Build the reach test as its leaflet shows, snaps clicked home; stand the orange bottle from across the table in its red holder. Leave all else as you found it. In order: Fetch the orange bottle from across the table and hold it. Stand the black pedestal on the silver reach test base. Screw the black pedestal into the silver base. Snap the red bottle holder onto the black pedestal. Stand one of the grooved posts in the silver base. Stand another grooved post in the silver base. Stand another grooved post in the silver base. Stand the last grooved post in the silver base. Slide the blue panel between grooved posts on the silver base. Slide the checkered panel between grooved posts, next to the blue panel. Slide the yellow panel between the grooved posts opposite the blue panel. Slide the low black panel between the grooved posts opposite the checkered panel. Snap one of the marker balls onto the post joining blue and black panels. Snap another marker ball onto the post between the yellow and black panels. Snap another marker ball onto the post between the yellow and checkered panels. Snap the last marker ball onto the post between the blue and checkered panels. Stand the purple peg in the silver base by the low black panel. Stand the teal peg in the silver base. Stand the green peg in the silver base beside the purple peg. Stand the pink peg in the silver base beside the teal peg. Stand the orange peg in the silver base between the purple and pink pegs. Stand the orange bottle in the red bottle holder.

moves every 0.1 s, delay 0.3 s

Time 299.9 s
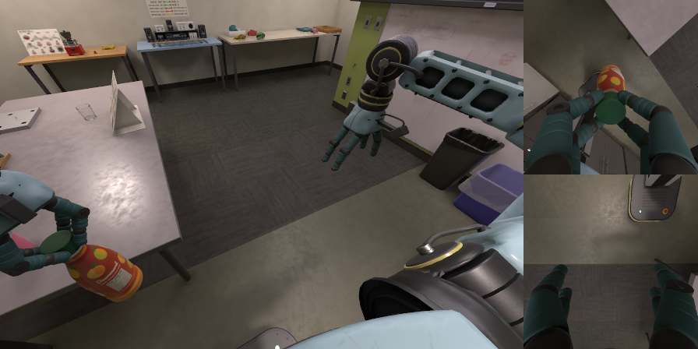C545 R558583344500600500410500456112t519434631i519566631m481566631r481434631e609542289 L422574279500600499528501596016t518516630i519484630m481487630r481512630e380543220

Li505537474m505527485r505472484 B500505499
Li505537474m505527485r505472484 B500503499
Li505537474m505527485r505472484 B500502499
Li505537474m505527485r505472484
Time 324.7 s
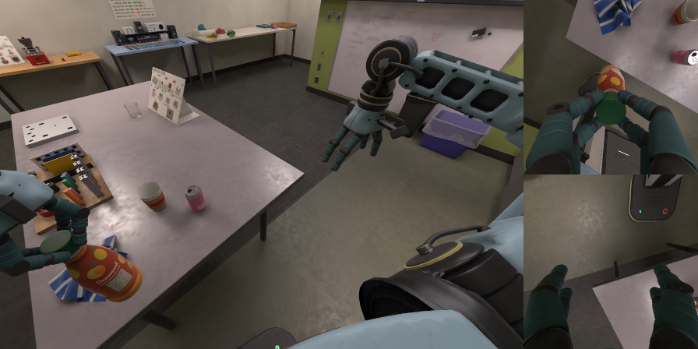C545 R557583344500600500410500456112t519434631i519566631m481566631r481434631e609542289 L422574279500600499528501596016t519516630i519484630m481488630r481512630e380543221

Li504537474m504528484r504472483 B500518496
Li504537474m504528484r504472483 B500518497
Li504537474m504528484r504472483 B500518496
Li504537474m504528484r504472483 B499519496
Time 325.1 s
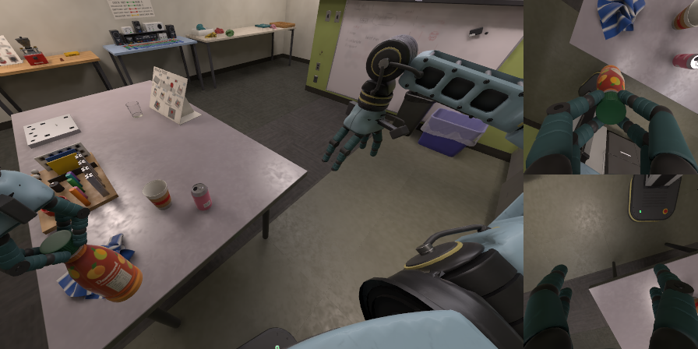C545 R558582344500600500410500456112t519434631i519566631m481566631r481434631e609542289 L422574279500600499528501596016t519516630i519484630m481488630r481512630e379543220

Li504537474m504528484r504472483 B500519496
Li504537474m504528484r504472483 B500518496
Li504537474m504528484r504472483 B500518496
Li504537474m504528484r504472483 B499519496
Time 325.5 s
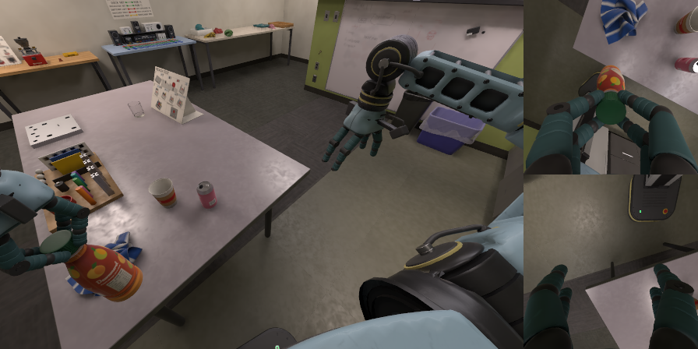C545 R558583344500600499410500456112t519434631i519566631m481566631r481434631e610542289 L422574279500600499528501596016t519516630i519484630m481488630r481512630e380543220

Li504537474m504528484r504472483 B499519497
Li504537474m504528484r504472483 B500519497
Li504537474m504528484r504472483 B500519496
Li504537474m504528484r504472483 B500519496
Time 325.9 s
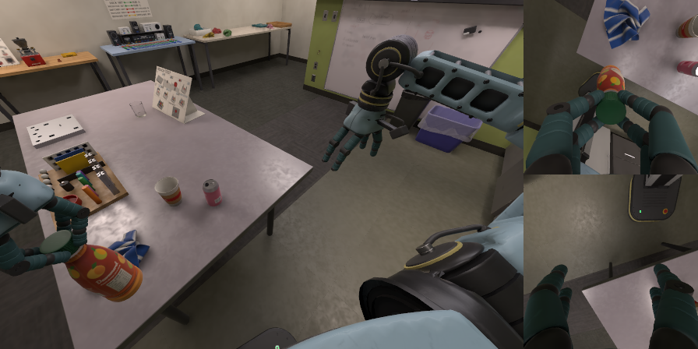C545 R558583344500600500410500456112t519434631i519566631m481566631r481434631e609542288 L422574279500600499528501596016t519516630i519484630m481488630r481512630e379543220

Li504537474m504528484r504472483 B499518496
Li504537474m504528484r504472483 B499518496
Li504537474m504528484r504472483 B500519496
Li504537474m504528484r504472483 B500519496
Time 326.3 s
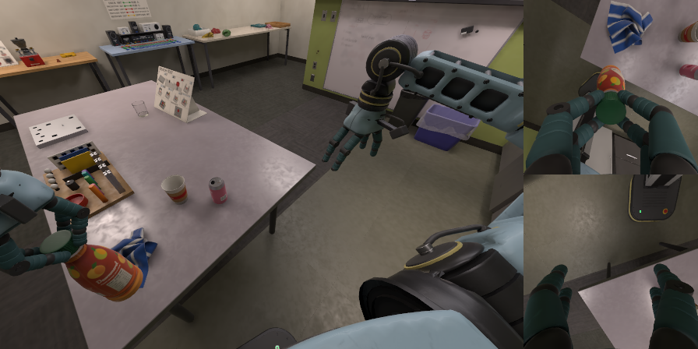C545 R558583344500600500410500456112t519434631i519566631m481566631r481434631e610542289 L422574279500600499528501596016t519516630i519484630m481488630r481512630e380543221

Li504537474m504528484r504472483 B500519496
Li504537474m504528484r504472483 B499519496
Li504537474m504528484r504472483 B500519496
Li504537474m504528484r504472483 B500518496
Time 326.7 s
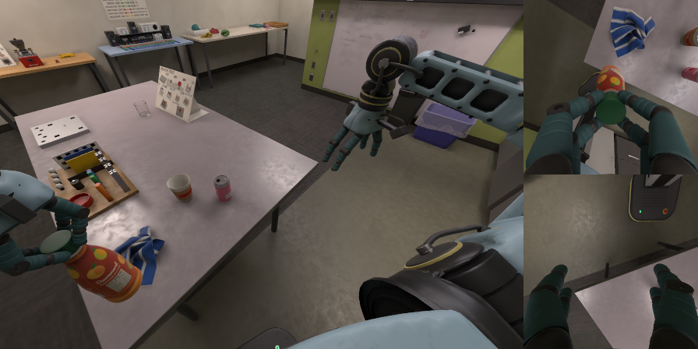C545 R558583344500600500410500456112t519434631i519566631m481566631r481434631e609542289 L422574279500600499528501596016t519516630i519484630m481488630r481512630e379543220

Li504537474m504528484r504472483 B500518496
Li504537474m504528484r504472483 B499519496
Li504537474m504528484r504472483 B499519496
Li504537474m504528484r504472483 B499519496
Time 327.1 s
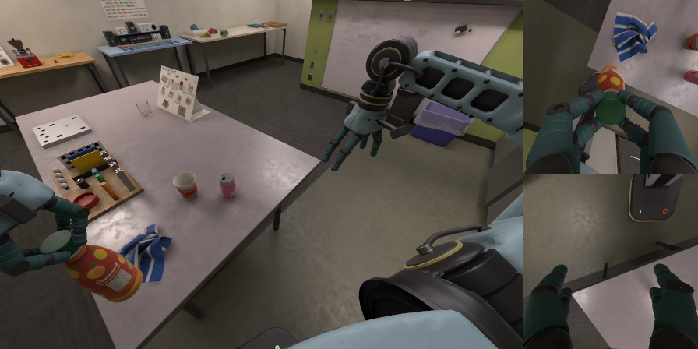C545 R558582344500600500410500456112t519434631i519566631m481566631r481434631e610542289 L422574279500600499528501596016t519516630i519484630m481488630r481512630e380543221

Li504537474m504528484r504472483 B500518496
Li504537474m504528484r504472483 B500518496
Li504537474m504528484r504472483 B500518497
Li504537474m504528484r504472483 B500519497
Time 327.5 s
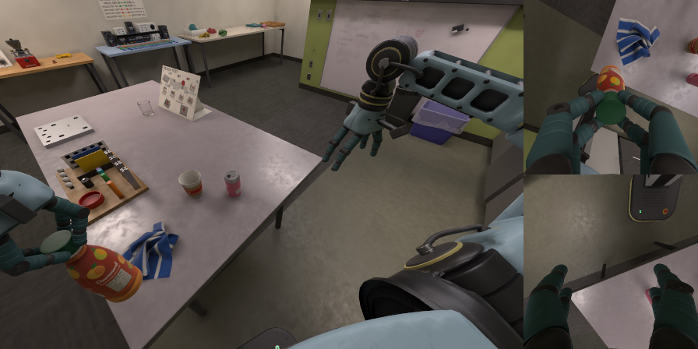C545 R558582344500600500410500456112t519434631i519566631m481566631r481434631e610542289 L422574279500600499528501596016t519516630i519484630m481488630r481512630e380543221

Li504537474m504528484r504472483 B500519496
Li504537474m504528484r504472483 B499518496
Li504537474m504528484r504472483 B499518496
Li504537474m504528484r504472483 B500518496
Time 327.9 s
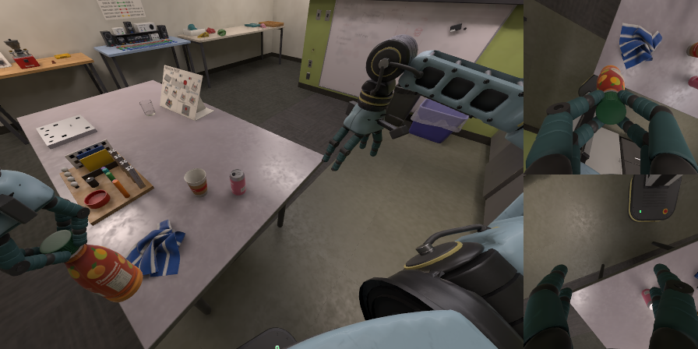C545 R557583344500600500410500456112t519434631i519566631m481566631r481434631e610542289 L422574279500600499528501596016t519516630i519484630m481488630r481512630e380543220

Li504537474m504528484r504472483 B500518496
Li504537474m504528484r504472483 B500518497
Li504537474m504528484r504472483 B499518497
Li504537474m504528484r504472483 B499517496
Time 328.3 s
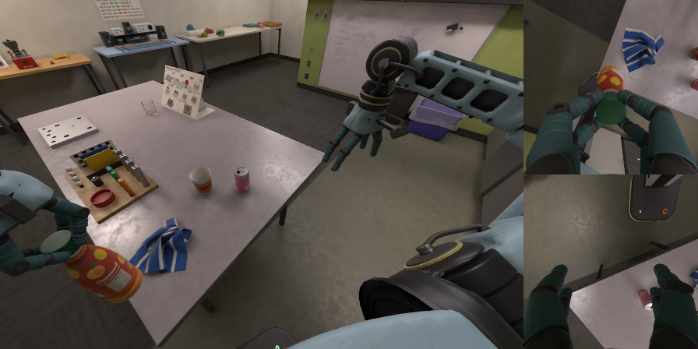C545 R557583344500600500410500456112t519434631i519566631m481566631r481434631e609542289 L422574279500600499528501596016t519516630i519484630m481488630r481512630e380543221

Li504537474m504528484r504472483 B500517496
Li504537474m504528484r504472483 B500517496
Li504537474m504528484r504472483 B500517496
Li504537474m504528484r504472483 B499517497
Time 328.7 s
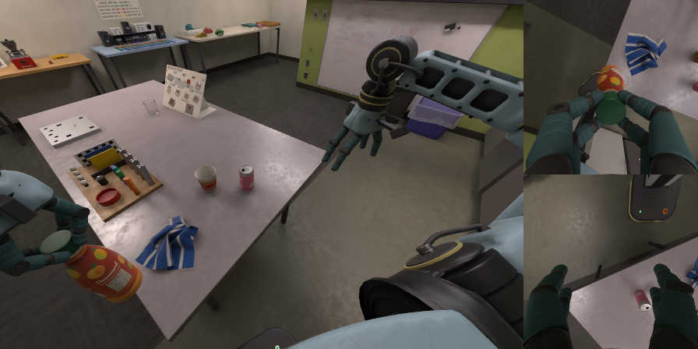C545 R558582344500600500410500456112t519434631i519566631m481566631r481434631e610542289 L422574279500600499528501596016t519516630i519484630m481488630r481512630e380543221

Li504537474m504528484r504472483 B500517497
Li504537474m504528484r504472483 B500517497
Li504537474m504528484r504472483 B500517496
Li504537474m504528484r504472483 B499516496
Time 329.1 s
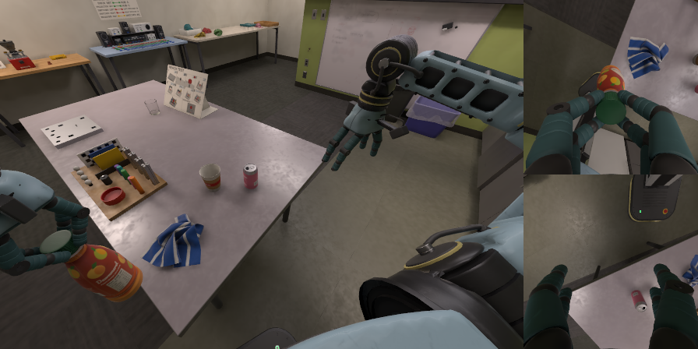C545 R558583344500600499410500456112t519434631i519566631m481566631r481434631e610542289 L422574279500600499528501596016t519516630i519484630m481488630r481512630e380543220

Li504537474m504528484r504472483 B499516497
Li504537475m504528484r504472483 B500516497
Li504537474m504528484r504472483 B500516497
Li504537474m504528484r504472483 B500516496
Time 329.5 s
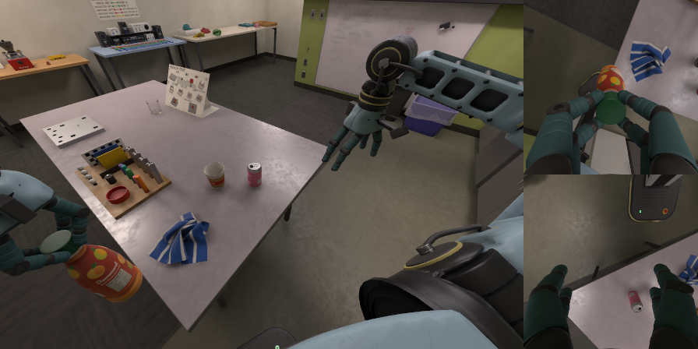C545 R558583344500600500410500456112t519434631i519566631m481566631r481434631e609542288 L422574279500600499528501596016t519516630i519484630m481488630r481512630e379543220

Li504537474m504528484r504472483 B500516497
Li504537475m504528484r504472483 B500515497
Li504537475m504528484r504472483 B499515497
Li504537474m504528484r504472483 B499515497
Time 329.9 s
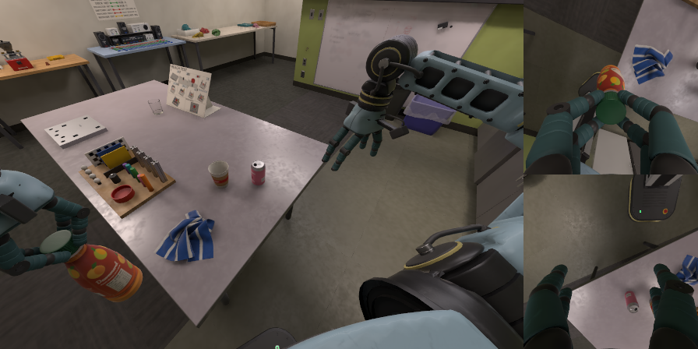C545 R558583344500600500410500456112t519434631i519566631m481566631r481434631e610542289 L422574279500600499528501596016t519516630i519484630m481488630r481512630e380543220

Li504537474m504528484r504472483 B500515497
Li504537474m504528484r504472483 B500514497
Li504537475m504528484r504472483 B500514497
Li504537475m504528484r504472483 B500514497
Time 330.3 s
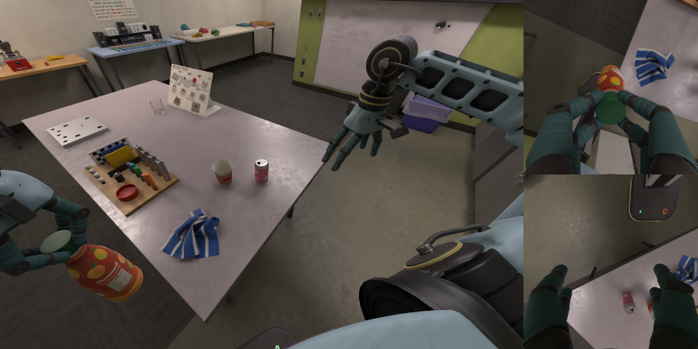C545 R558583344500600500410500456112t519434631i519566631m481566631r481434631e609542289 L422574279500600499528501596016t519516630i519484630m481488630r481512630e380543221

Li504537475m504528484r504472483 B500514497
Li504537474m504528484r504472483 B499514497
Li504537474m504528484r504472483 B499514497
Li504537475m504528484r504472483 B500513497
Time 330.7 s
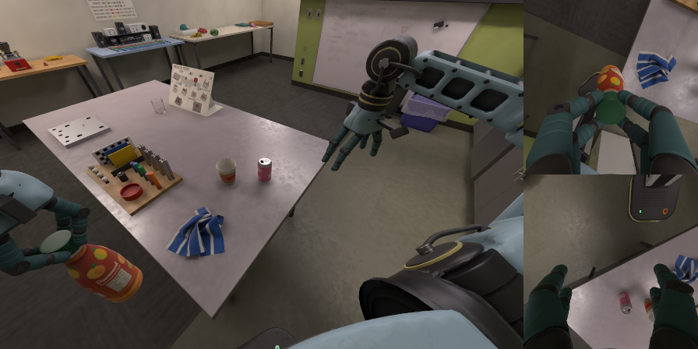C545 R558583344500600500410500456112t519434631i519566631m481566631r481434631e609542289 L422574279500600499528501596016t519516630i519484630m481488630r481512630e380543220

Li504537475m504528484r504472483 B500513497
Li504537475m504528484r504472483 B500512498
Li504537474m504528484r504472483 B500512498
Li504537474m504528484r504472483 B500512498
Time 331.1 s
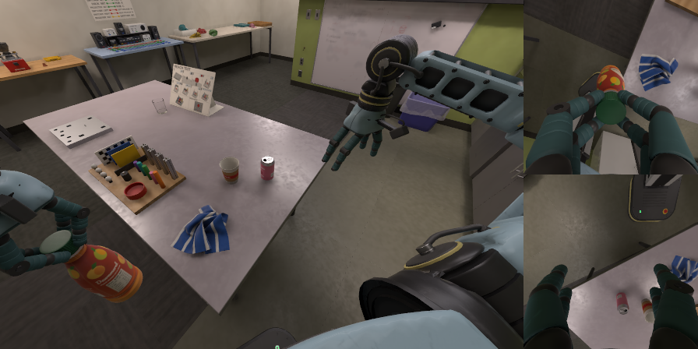C545 R558582344500600500410500456112t519434631i519566631m481566631r481434631e609542289 L422574279500600499528501596016t519516630i519484630m481488630r481512630e380543221

Li504537475m504528484r504472483 B499512497
Li504537475m504528484r504472483 B499512497
Li504537475m504528484r504472483 B500512497
Li504537475m504528484r504472483 B500511498
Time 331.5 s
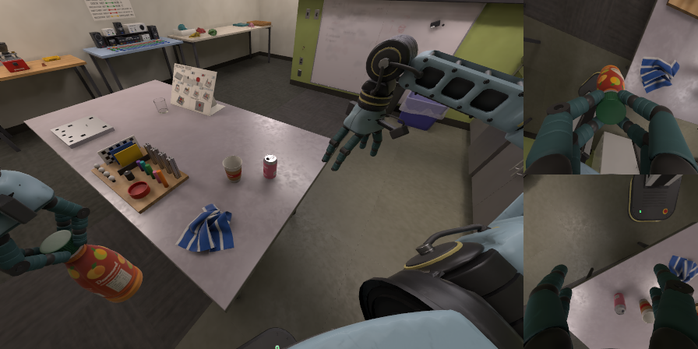C545 R558583344500600500410500456112t519434631i519566631m481566631r481434631e609542289 L422574279500600499528501596016t519516630i519484630m481488630r481512630e380543220

Li504537474m504528484r504472483 B500510498
Li504537475m504528484r504472483 B500510498
Li504537475m504528484r504472483 B500510498
Li504537475m504528484r504472483 B500510498
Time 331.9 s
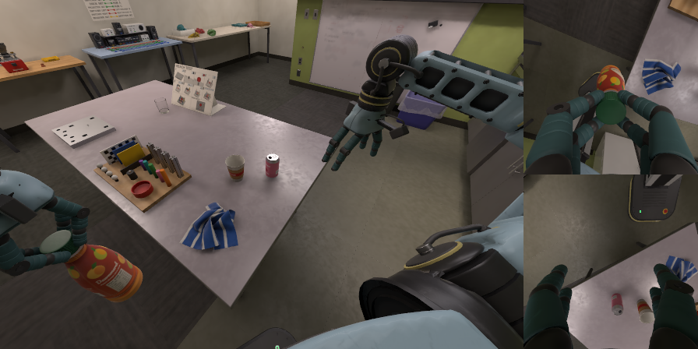C545 R558583344500600500410500456112t519434631i519566631m481566631r481434631e609542289 L422574279500600499528501596016t519516630i519484630m481488630r481512630e380543221

Li504537475m504528484r504472483 B500510498
Li504537475m504528484r504472483 B500510498
Li504537475m504528484r504472483 B499509498
Li504537475m504528484r504472483 B499509498
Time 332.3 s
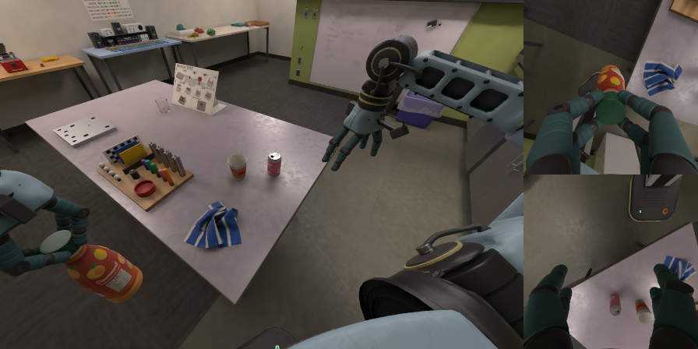C545 R558583344500600500410500456112t519434631i519566631m481566631r481434631e609542289 L422574279500600499528501596016t519516630i519484630m481488630r481512630e380543220

Li504537475m504528484r504472483 B500508498
Li504537475m504528484r504472483 B500508498
Li504537475m504528484r504472483 B500508499
Li504537475m504528484r504471483 B500508499
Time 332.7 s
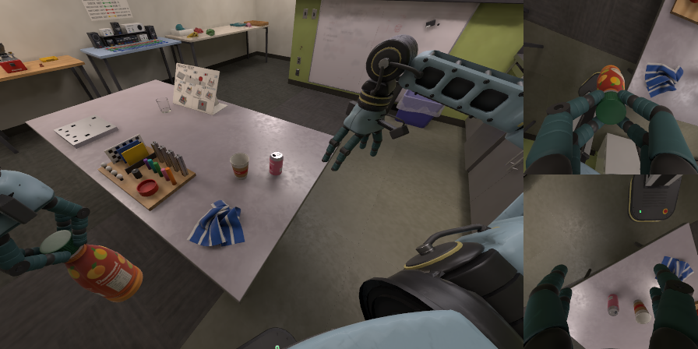C545 R558582344500600500410500456112t519434631i519566631m481566631r481434631e609542289 L422574279500600499528501596016t519516630i519484630m481488630r481512630e379543220

Li504537475m504528484r504472483 B500507499
Li504537475m504528484r504472483 B500507498
Li504537475m504528484r504472483 B500507498
Li504537475m504528484r504472483 B500506498
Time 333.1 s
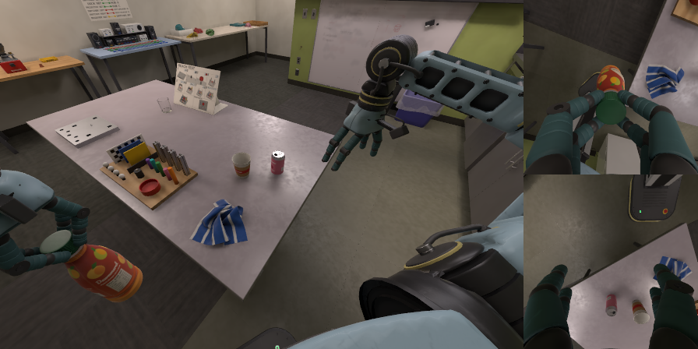C545 R558583344500600500410500456112t519434631i519566631m481566631r481434631e609542289 L422574279500600499528501596016t519516630i519484630m481488630r481512630e379543220

Li504537475m504528484r504471483 B500506499
Li504537475m504528484r504471483 B500506499
Li504537475m504528484r504472483 B500505499
Li504537475m504528484r504472483 B500505499
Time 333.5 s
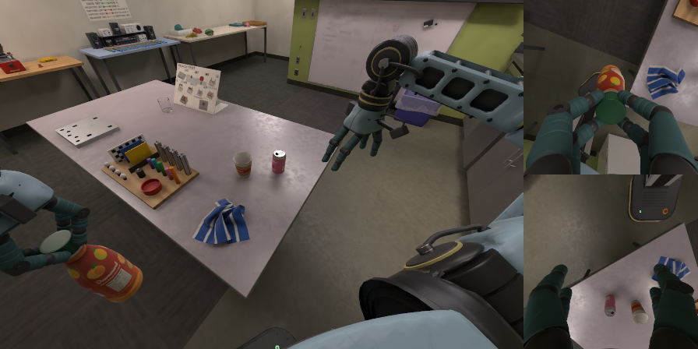C545 R558582344500600500410500456112t519434631i519566631m481566631r481434631e609542289 L422574279500600499528501596016t519516630i519484630m481488630r481512630e380543220

Li504537475m504528484r504472483 B499505499
Li504537475m504528484r504471483 B499505499
Li504537475m504528484r504471483 B500504499
Li504537475m504528484r504472483 B500503499
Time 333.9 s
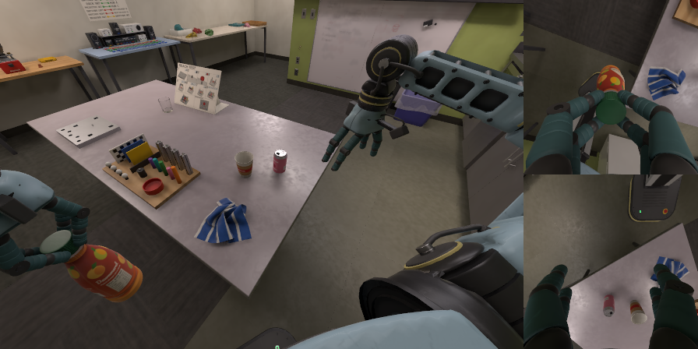C545 R558583344500600500410500456112t519434631i519566631m481566631r481434631e609542289 L422574279500600499528501596016t519516630i519484630m481488630r481512630e379543220

Li504537475m504528484r504472483 B500503500
Li504537475m504528484r504471483 B500503500
Li504537475m504528484r504471483 B500503499
Li504537475m504528484r504472483
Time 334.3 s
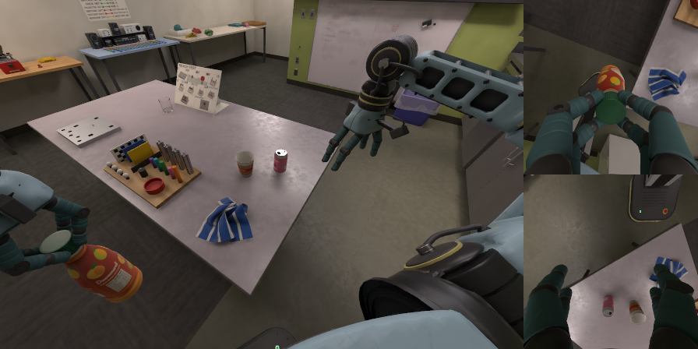C545 R558583344500600500410500456112t519434631i519566631m481566631r481434631e609542289 L422574279500600499528501596016t519516630i519484630m481488630r481512630e380543220

Li504537475m504528484r504472483 B500502500
Li504537475m504528484r504472483
Li504537475m504528484r504471483 B500502500
Li504537475m504528484r504471483
